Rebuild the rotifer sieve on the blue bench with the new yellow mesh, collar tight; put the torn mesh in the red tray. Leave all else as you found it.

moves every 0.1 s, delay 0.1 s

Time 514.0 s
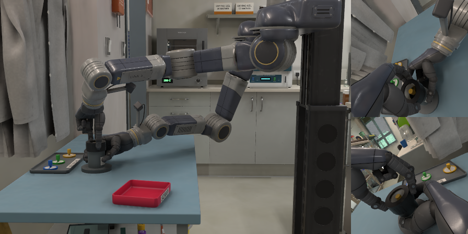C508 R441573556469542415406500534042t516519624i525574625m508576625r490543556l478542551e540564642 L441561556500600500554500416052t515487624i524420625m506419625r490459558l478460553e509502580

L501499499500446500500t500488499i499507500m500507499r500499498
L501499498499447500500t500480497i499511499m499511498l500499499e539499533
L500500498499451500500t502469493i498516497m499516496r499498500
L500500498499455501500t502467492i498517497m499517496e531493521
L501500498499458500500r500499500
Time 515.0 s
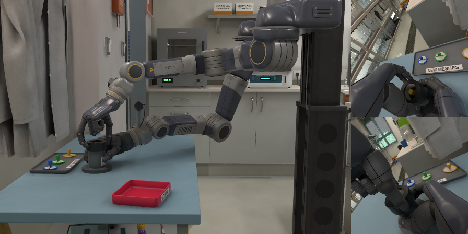C508 R441573556469542415406500534042t516518624i525574625m508576625r490543556l478542551e540564642 L441561556501600500580500559051t515487624i524421625m506420625r490457556l478458551e535505599

L501500499500459500500t500482497i499509499m500509498
L501500499501454500500t500483498e477510486
L501500499500450500500t501479497i498510499m500511498
L501500499500447500500t502476495i498512498m499512497e457495472
L501500499500451500500t502473495i498513498m499513497
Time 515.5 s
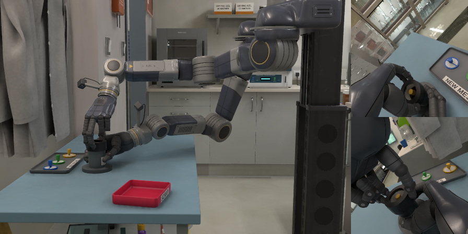C508 R441573556469542415406500534042t516518624i525574625m508576625r490543556l478542551e540564642 L441561556500600500506500600052t515487624i524421626m507420625r490457556l478458551e522508591

L501499499501461500500m500514497
L501499499501474500500t501485498i499507499m500508498
L502499499t500499500i500501500m500501500
L502499500501497500500t500501500i500498500m500498500
Lt500502500i500497500m500497500
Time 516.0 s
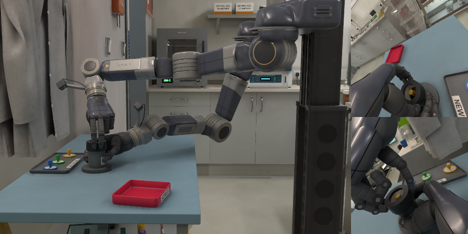C508 R441573556469542415406500534042t516518624i525574625m508576625r490543556l478542551e540564642 L441560555500600499466501594055t514490624i524420626m506419625r490457556l478458551e510505581

L501500500501509500500t500502500i500496500m500496500e509500508
L501500500501530500500t500505500i500493500m500494500r500501502l500501501
L501500501500546500500e544509536
L501499501500553501500r500502506l501502505
L502499500499553501500t501500500r500500504l501501503e541502526
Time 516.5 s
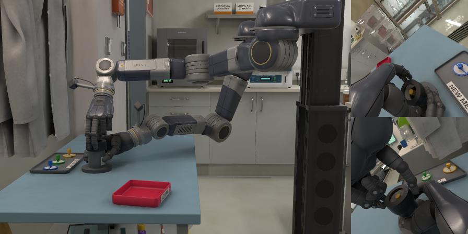C508 R441573556469542415406500534042t516518624i525574625m508576625r490543556l478542551e540564642 L441561556501600501514499599066t514494624i524413626m506413625r490458558l478459552e521507590

L501499499499549501500r500501503e530488519
L500499499500544501500r500500502l500500502
L501499499500539500500e506473506
L501499499499535501500r500500502
L501500500500532501500r500500502l500500502
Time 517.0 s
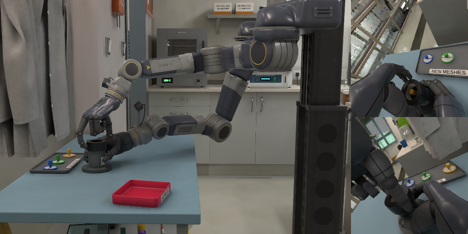C508 R441573556469542415406500534042t516518624i525574625m508576625r490543556l478542551e540564642 L441560556501600501583499556067t515494624i524412625m506413625r490459563l478461557e534500599

L501500499500531500500e485464491
L501499499499532500500r500501502l500500502
L501499499499532500500l501500501
L501500499500532500500e480491486
L500499499500538500500
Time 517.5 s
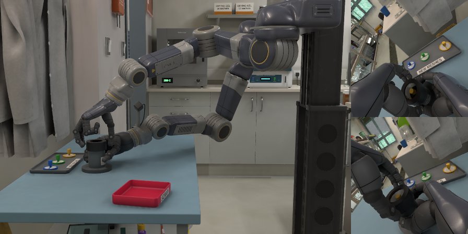C508 R441573556469542415406500534042t516518624i525574625m508576625r490543556l478542551e540563642 L441561555501600500600499501067t515494624i524412625m506413625r490460566l479461559e528485595

L500499499500546501500e468500476
L501500499500551501500
L501500500500554500500e462507464
L501500499500556500500
L501500499500556500500e467514460
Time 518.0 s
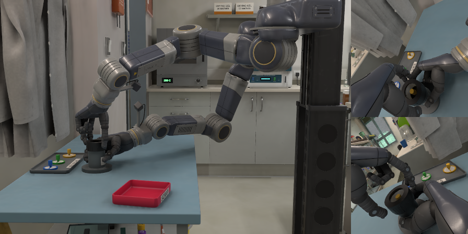C508 R441573556469542415406500534042t516518624i525574625m508576625r490543556l478542551e540564642 L441560556499600500563500422067t515494624i524412625m506413625r490460566l479461559e511485582

L502501499500556499500
L502500499500555499500
L502501499500552499500e480518461
L502500499500548500500
L502499500500538500500t500493500i500506500m500507500
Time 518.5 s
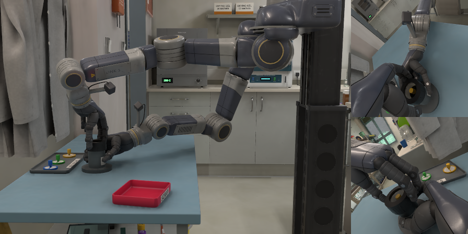C508 R441573556469542415406500534042t516518624i525574625m508576625r490543556l478542551e540563642 L441561555500600500467500406067t515494624i524412625m506412625r490460566l479461559e497494561

L502500500500520500500t500497500i500501500m500501500
L501500501500506500500t500483499i499508500m500508499r500499498l500500499
Lt502468494i498515499m500515497r500500497l500500497
Lt504455485i498524495m499523493r500500497
Li498523496r500500497l501500498
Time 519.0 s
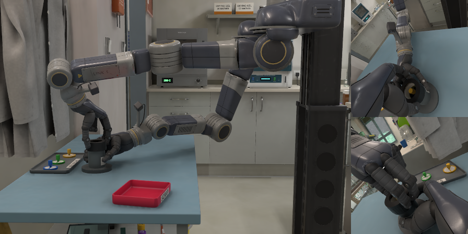C508 R441573556469542415406500534042t516518624i525574625m508576625r490543556l478542551e540564642 L441561555500600500443500418052t515484624i524418626m506418625r490460564l479461557e494497552

Lt504456485i498525495m500525493r500500497l501499498
Lt503460487i498523496m500523494r500500497l500499498
Lt502466490i498519497m500519496r500500497l500500498
Lt501473494i498515498m500515497r500500497l500500498
L501499501t501481497i498511499m501511498l500499498
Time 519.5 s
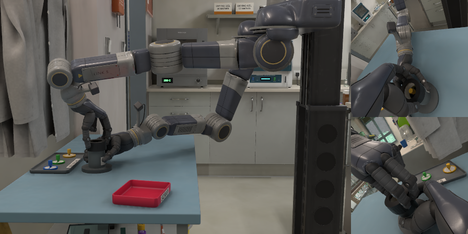C508 R441573556469542415406500534042t516518624i525574625m508576625r490543556l478542551e540564642 L441561555500600500443500418051t515484625i524419625m506419625r491460560l479460554e494497552

Lt500487498i499508499m501508499r499499498l500499498
Lt500490498i499506499m500506499l500499498
L501499500
L501499500500499500500t500481497i499510499m500510498r500498499
L501499500500491500500t501470493i498515498m500515496l500500501
L501499500500479500500t502462489i498520497m500520495e504490515
L501498500500465500500t502463490m500519495l500499500
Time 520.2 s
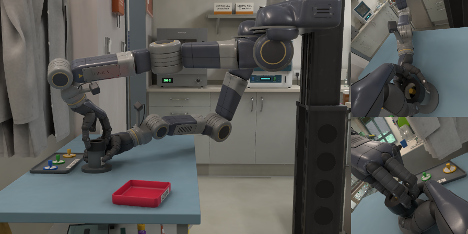C508 R441573556469542415406500534042t516519624i525574625m508576625r490543556l478542551e540564642 L441561555500600500452500412051t516485624i524419625m506419625r490458557l478458552e495495556

L501498501500455500500t502465490l500500499
L501498501500450501500t502468492i497517498m500517496r500499499
L501498500500449501500t501472494i497514498m499515497e521482535
L501499500500449500500t501477496i498512499m500512498
L501499500500449500500t500481497i498510499m500510498e527487534
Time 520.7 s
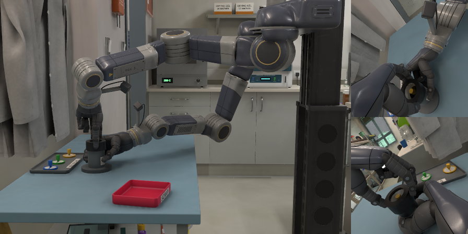C508 R441573556469542415406500534042t516519624i525574625m508576625r490543556l478542551e540564642 L441560556500600500536500407051t516485624i524419625m506419625r490457556l478458551e506487575

L501499500500449500500t500483497i499508499m500509498
L500499499500449500500t500484497m500508498e533495533
L500499499499449500500t501479497i498510499m500510498e535494530
L501499499499449500500t502472494i498513498m500513497e534492525
L501499498499456500500t502468493i498515498m500515497e527494518
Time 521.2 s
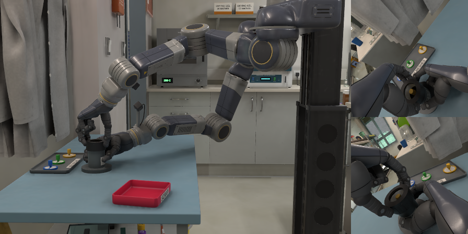C508 R441573556469542415406500534042t516519624i525574625m508576625r490543556l478542551e540564642 L441560556501600500594499467052t515486624i524420625m506420625r490457556l478458551e520483590

Rt505544482i496474492 L500499498499464501500
L500499499500469501500t502469493
L500499499500470500500t502471494i498514498m500514497
L499499499500469500500t502474495i498513499m500513497
L500499499500468501500t501475495i498511498m500512497e511544507
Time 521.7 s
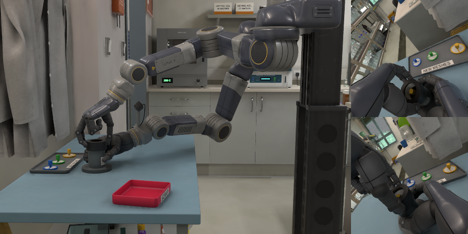C508 R441573556469542415406499534042t517519624i523574625m508576625r490543556l478542551e540564642 L441560556500600500594499534051t515486624i524420625m506420626r490457556l478458551e532486598

L501499499500467500500t501477496i498510499m500511498
L501500499500462500500t501478496m500510498
L501500499501457500500t501479497
L500500499501453500500e471511483
L500500499501450500500t501477496
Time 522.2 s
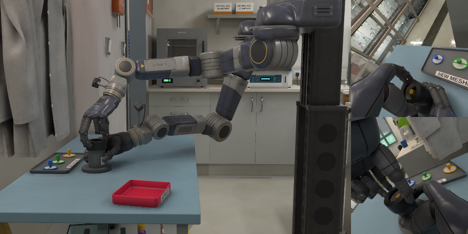C508 R441573556469542415406499534041t517519624i523574625m508576625r490543556l478542551e540563642 L441560556500600500552500585052t515486624i524420626m506420626r490457556l478458551e532505598

L501499499500448500500t501475495i499511498m500511497e454496468
Rt503544483 L501500499500448500500t501474495
L500499499501456500500i498512498m500512497
L501499499502467500500t502472494m501513497
L502497499502480500500i498513499
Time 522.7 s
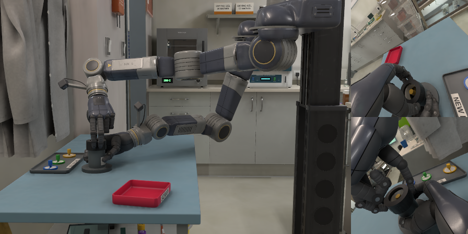C508 R441573556469542415406499534042t516518624i523574625m508576625r490543556l478542551e540564642 L441560556500600499459501591051t515486624i524420625m506420625r490457556l478458551e507503576

L501495499
L501496500
hold
L501499501501500500500t502474495i498513498
hold
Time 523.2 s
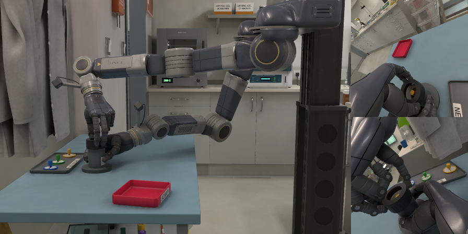C508 R441573556469542415406499534041t516518624i523574625m508576625r490543556l478542551e540564642 L441559555500600500449500586051t515486624i524420626m506420625r490457556l478458551e505502574

Lt502476495i499512498m500512497
hold
hold
L502499499
hold
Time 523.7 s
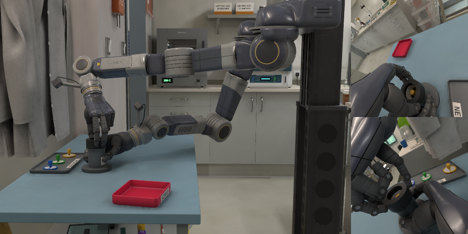C508 R441573556469542415406499534041t516518624i523574625m508576625r490543556l478542551e540564642 L441559556500600500449500586051t515486624i524420625m506420625r490457556l478458551e504502573

L501500499t501477496i498511499m500511498
L501500499
hold
Lt501476496
Rt501528492i499484496m499485495 L502498499500501500500
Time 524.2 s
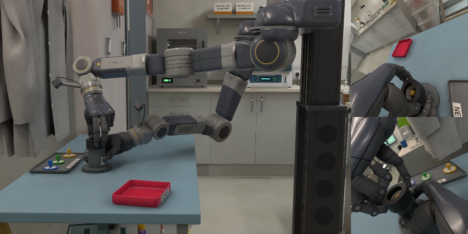C508 R441573556469542415406499534041t516518624i523574625m508576625r490543556l478542551e540564642 L441559555500600500449500586051t515486624i524420625m506419625r490457556l478458551e505502573

R501501500t500505500i500497500m500497500 L502493499500504500500
Rt500499500i500501500m500501500 L501488499500508500500e507494510
R502500500t500498500i499503500m500502500 L502486499500511500500e512493515
R502499499t500498500i499504500m500503500 L506486496500513500500
R501498499t500494500i499506500m500506500r500499501l500499501 L512490491500515500500
